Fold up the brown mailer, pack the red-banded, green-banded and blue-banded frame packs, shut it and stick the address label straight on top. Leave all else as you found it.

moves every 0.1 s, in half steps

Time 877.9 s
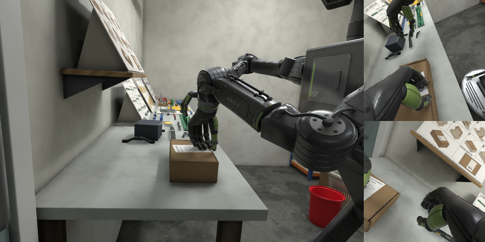C510 R512537478473596490404472489026t515526625i521568625m504567625r487568622l473569610e584478551 L526551423521597490533483407023t515472624i521433625m504434625r488433622l473431609e564524348

L501508484499508497500m499498502
L501506485499508497500
L501506485498510499500
L501508485
L501508490499502497500
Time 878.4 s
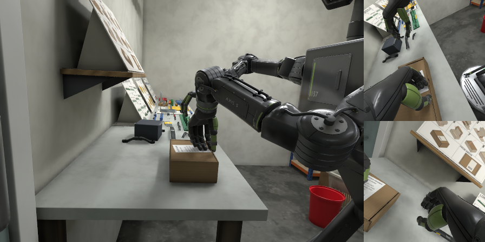C510 R512537478473596490405472489026t515526625i521568625m504567625r487568622l473569610e584478551 L525551421520597489525484405023t515472624i521433625m504434625r488433622l473431609e564523347

hold
hold
L495508490m500497501
L482508485
L472506484
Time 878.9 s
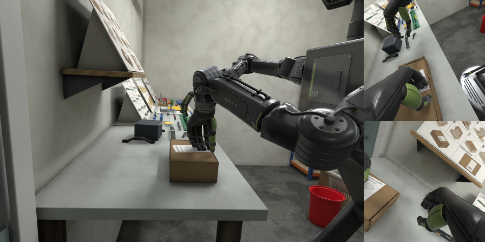C510 R512537477473596490405472489026t515526625i521568625m504567625r487568622l473569610e584478551 L524551420521597489525484404023t515472624i521433625m504434625r488434621l473431609e564523348

L466506487r500499500
L466506489m499496502
L466506489
L466506489
L466506489m499494503r499498501
